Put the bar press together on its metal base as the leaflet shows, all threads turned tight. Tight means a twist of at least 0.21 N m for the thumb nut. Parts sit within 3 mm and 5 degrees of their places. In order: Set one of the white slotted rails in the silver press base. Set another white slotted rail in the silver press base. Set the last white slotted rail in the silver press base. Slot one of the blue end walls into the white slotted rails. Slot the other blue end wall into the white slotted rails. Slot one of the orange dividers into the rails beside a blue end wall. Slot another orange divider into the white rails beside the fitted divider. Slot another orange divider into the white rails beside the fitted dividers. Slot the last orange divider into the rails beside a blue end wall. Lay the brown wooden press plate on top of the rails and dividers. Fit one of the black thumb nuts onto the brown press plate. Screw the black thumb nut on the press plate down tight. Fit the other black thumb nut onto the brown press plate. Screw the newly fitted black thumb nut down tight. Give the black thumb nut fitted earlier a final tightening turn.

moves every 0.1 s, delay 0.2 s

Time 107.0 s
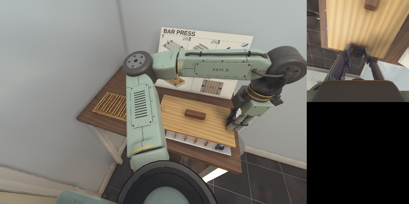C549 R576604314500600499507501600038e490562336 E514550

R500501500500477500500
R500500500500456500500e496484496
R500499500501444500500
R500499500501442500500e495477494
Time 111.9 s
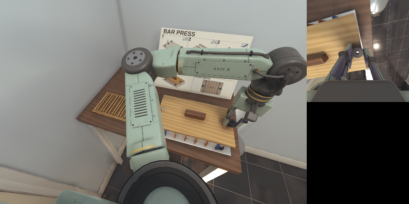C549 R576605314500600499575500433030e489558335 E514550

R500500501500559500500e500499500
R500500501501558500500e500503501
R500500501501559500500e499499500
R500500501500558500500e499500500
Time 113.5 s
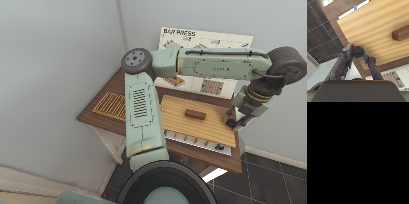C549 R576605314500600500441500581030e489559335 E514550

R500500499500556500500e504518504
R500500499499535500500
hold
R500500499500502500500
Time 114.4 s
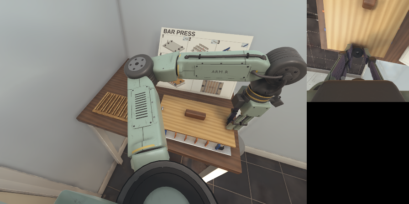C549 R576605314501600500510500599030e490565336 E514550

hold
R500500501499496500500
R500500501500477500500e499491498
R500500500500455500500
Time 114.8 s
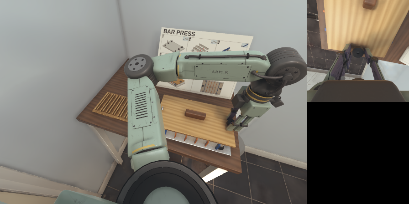C549 R576605314501600500510500599038e490565336 E514550

R500500499500443500500e494481496
R499500500500441500500
R500500501500442500500e495480495
R500500500500442500500e495478494
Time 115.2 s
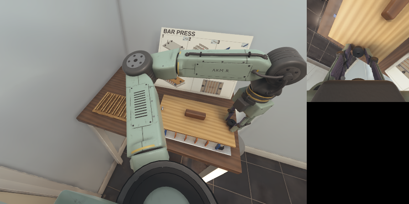C549 R576605314501600500459500591038e489560335 E514550

R500500500500441500500
R500499500500442500500e496478493
R500500500500441499500
R500499500500441499500e498493497
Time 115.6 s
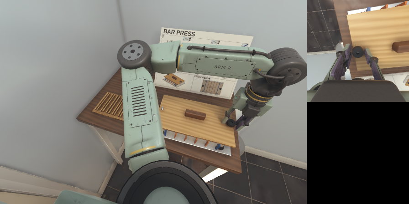C549 R576605314500600500402500522038e487550332 E514550

R500500500500442500500
R500500501500441500500e501502501
R500500500500442500500
R500500499500442500500e501504502
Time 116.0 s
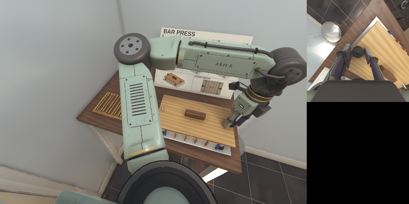C549 R576605314500600501419500442038e487547331 E514550

R500500500500441500500
R500500500500441500500e500501500
R500500500500441500500e499500500
R500500500500441499500e500503501
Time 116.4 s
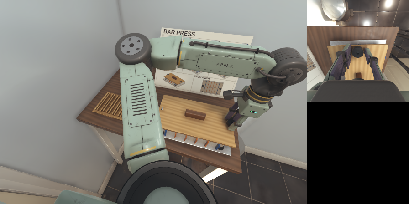C549 R576605314499600501488501401038e487547331 E514550

R500500500500441500500e500500500
R500500500500441500500e500503501
R500500500500441500500e500501500
R500500500500441500500
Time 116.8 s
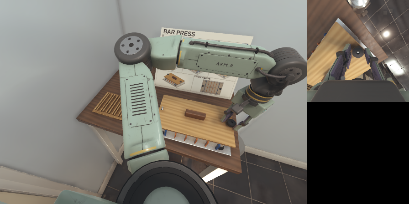C549 R576605314499600500566500425038e487547331 E514550

R500500500500442500500e499499500
R500500500500441500500e499502501
R500500500500441500500e499505502
R500500500500441500500
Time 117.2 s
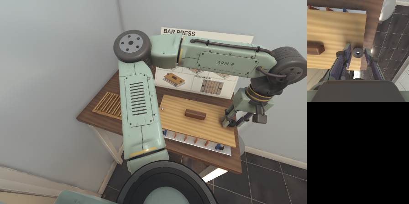C549 R576605314499600500599501488038e487546331 E514550

R501500500500441500500
R500500500500444500500
R500500500500465500500
R499500500500485500500
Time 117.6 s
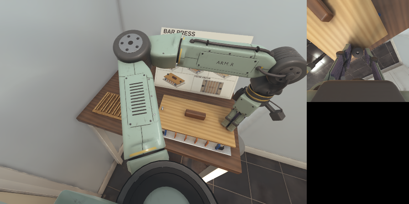C549 R576605314500600499575501566038e487544330 E514550

R500500500
R500500500500500500486
hold
hold
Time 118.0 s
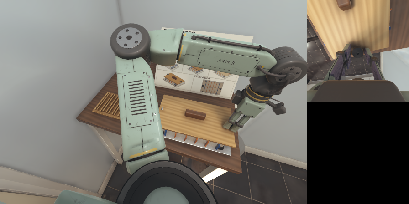C549 R576605314500600499551501586038e486541329 E514550

hold
hold
hold
R500500500500504500500
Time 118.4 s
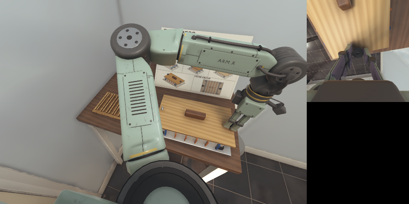C549 R576605314500600499551501586030e487541329 E514550

R500500500500524499500e500508503
R500500500500545499500
R500500500500556500500
R500500500500558500500e503523509
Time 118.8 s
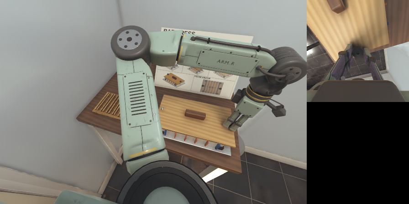C549 R576605314500600499576500565030e486545330 E514550

R500500500500559500500
R500500500500559500500e504521507
R500500500500558500500
R500500500500558500500e504518505
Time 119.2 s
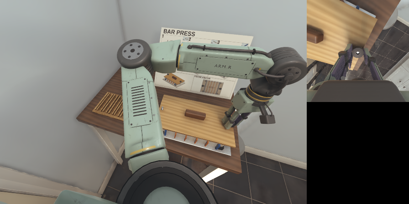C549 R576605314500600500599500488030e488554334 E514550

R500500500500559500500e501507502
R500500500500559500500e500500500
R500500500500559500500e501504501
R500500500500558500500e501497499
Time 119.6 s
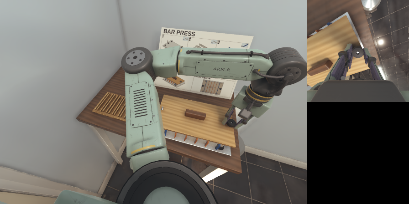C549 R576605314500600500558500418030e489558335 E514550

R500500500500558500500e500500500
R500500500500559500500e499504501
R500500500500559500500e499500500
R500500500500558500500e500501500
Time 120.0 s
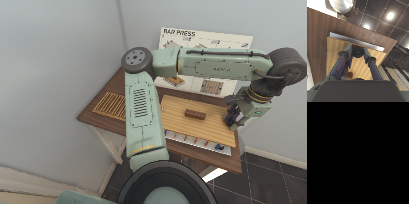C549 R576605314500600500477500403030e489560335 E514550

R500500500500559500500e498500500
R500500500500558500500e499500500
R500500500500558500500e501504501
R500500500500558500500e499497499
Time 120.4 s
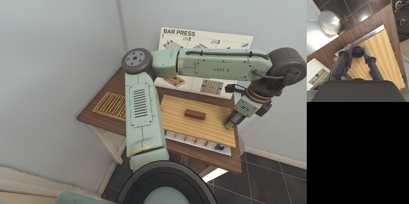C549 R576605314500600500413500451030e489559335 E514550

R500500500500559500500e498500500
R500500500500558500500e501505501
R500500500500559500500e500500500
R500500500500558500500e500501500
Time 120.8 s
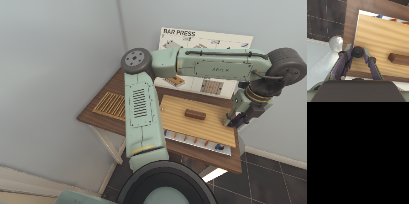C549 R576605314500600500405500532030e489560335 E514550

R500500500500558500500e499500500
R500500500500560500500e500500500
R500500500500559500500e501504501
R500500500500555500500
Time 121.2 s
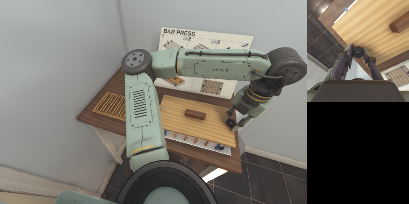C549 R576605314501600500460500591030e489560335 E514550

R500500500500535500500
R500500500500515500500
hold
hold
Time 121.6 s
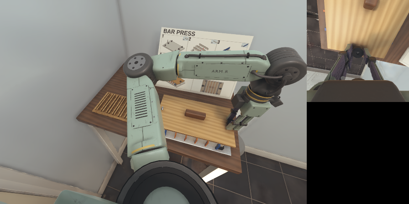C549 R576605314500600500511500599030e490564336 E514550

R500500500500500500510
R500500500500500500508
hold
hold
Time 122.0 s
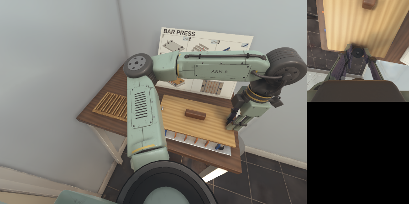C549 R576605314500600500512500599037e490564336 E514550

R500500500500496500500e499495499
R500500500500477500500e497490498
R500500500500455500500
R500500500500444500500e495482496
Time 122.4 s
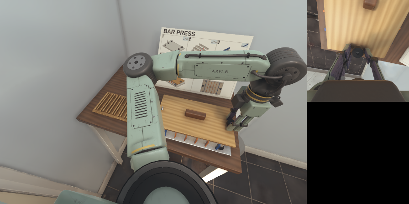C549 R576605314500600500507500600038e490564336 E514550

R500500500500442500500
R500499500500442500500e495478494
R500500500500441500500
R500499500500441500500e496476492
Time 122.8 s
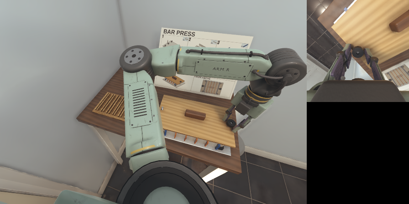C549 R576606314500600500427500568038e488555334 E514550

R500500500500442500500
R500500501500441500500e498491497
R500500500500441499500
R500500500500441499500e500503501
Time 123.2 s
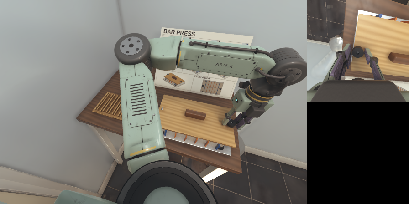C549 R576605314500600500400500491038e487547331 E514550

R500500500500441500500
R500500500500441500500e503501500
R500500500500441500500e501499499
R500500500500442500500e501503501
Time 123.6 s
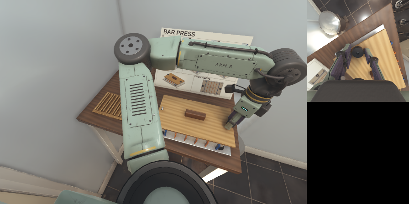C549 R576605314500600501440500420038e487547331 E514550

R500500500500441500500e501499500
R500500500500441500500e501497499
R500500500500441500500e500500500
R500500500500441500500e500500500
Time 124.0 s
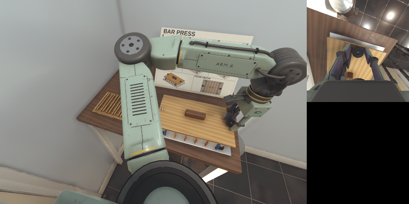C549 R576605314499600500519501402038e487547331 E514550

R500500500500441500500e500503501
R500500500500441500500e500500500
R500500500500442500500e500504502
R500500500500441500500
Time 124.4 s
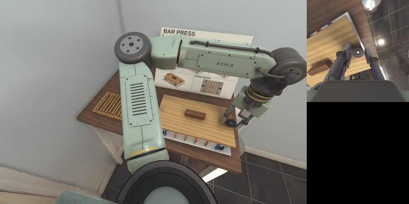C549 R576605314499600500586500448038e487547331 E514550

R500500500500441500500e499501500
R500500500500441500500
R500500500500442500500e499500500
R500500500500442500500e499499500
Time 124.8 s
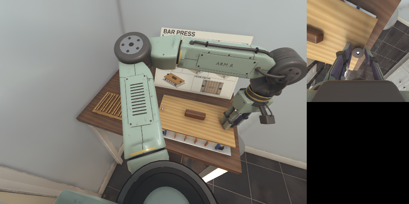C549 R576605314500600499596501529038e487547331 E514550

R500500499500445500500
R500500500500464500500
R500499500500485500500
hold
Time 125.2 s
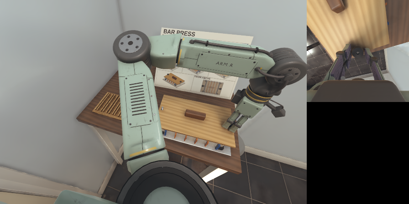C549 R576606314500600499556501583038e487546331 E514550

R500500500500500500486
hold
hold
hold
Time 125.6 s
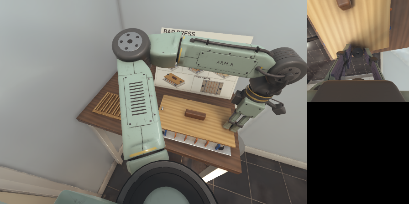C549 R576605314500600499551501586031e487544330 E514550

R500500500500504500500
R500500500500524500500
R500500499500545500500
R500500499500556500500e503522508
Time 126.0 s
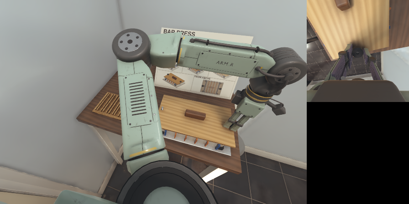C549 R576605314500600499562500578030e487546331 E514550

R499500500500558500500
R499500500500559500500e503520506
R499500500500558500500
R499500500500559500500
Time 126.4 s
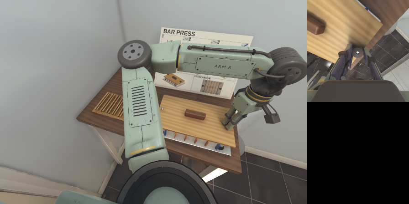C549 R576605314500600500598500519030e488553333 E514550

R499500500500559500500e502508502
R499500500500559500500e500497499
R499500500500558500500
R499500501500559500500e501498499
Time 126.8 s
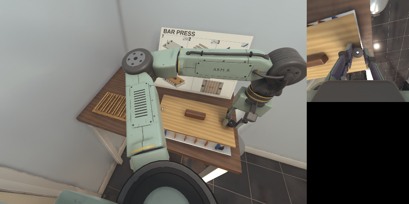C549 R576605314500600500574500433030e489559335 E514550

R500500501500559500500e500497499
R500500501500558500500e499496499
R500500501500559500500e500497499
R500500501500560500500
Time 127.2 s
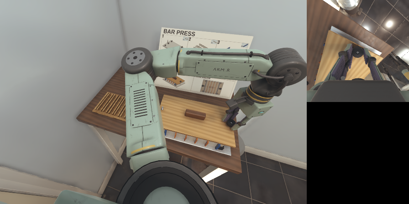C549 R576605314500600500510500401030e489559335 E514550

R500500501500560500500e499500500
R500500501500559500500e498499500
R500500501500559500500e499500500
R501500501500559500500e500497499
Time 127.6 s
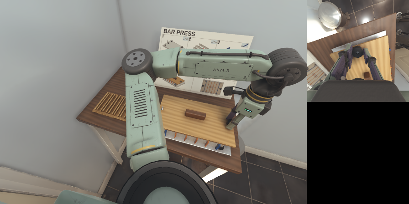C549 R576605314500600500426500433030e489559335 E514550

R501500501500559500500e500500500
R501500500500558500500e499499500
R501500500500559500500e499499500
R501500500500559500500e501504501
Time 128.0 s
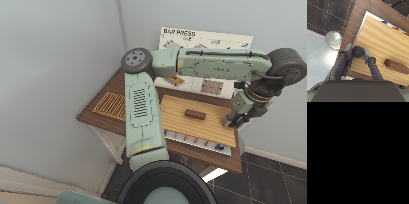C549 R576605314500600500400500500030e489559335 E514550

R501500500500560500500e499500500
R501500500500559500500e499499500
R501500500500559500500
R500500500500559500500e503518504
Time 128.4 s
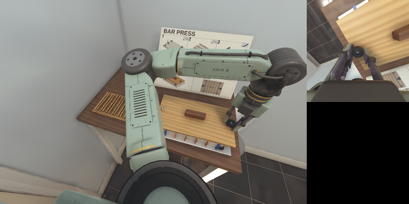C549 R576605314500600500442500581030e489559335 E514550

R500500499499554500500e504515503
R500500499499535500500
R500500499500515500500
hold
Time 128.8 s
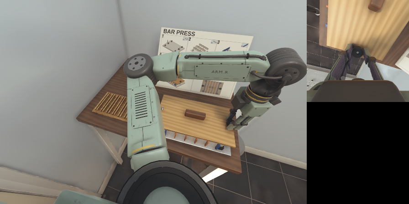C549 R576606314500600500509500600030e490565336 E514550

hold
R500500499500499500510
hold
hold
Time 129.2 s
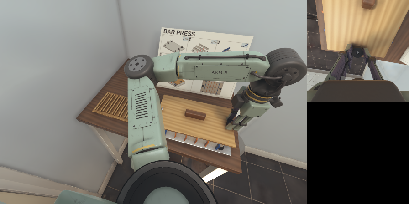C549 R576606314500600500512500599030e490565336 E514550

hold
R500500501500496500500
R500500501500478500500
R500500500500457500500e497486497
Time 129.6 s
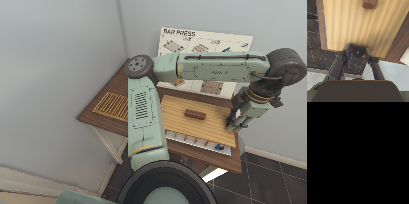C549 R576606314500600500509500600040e490565336 E514550

R500500500500445500500
R500500500500442500500e494481496
R500500500500442499500
R499500500500443500500e496479494
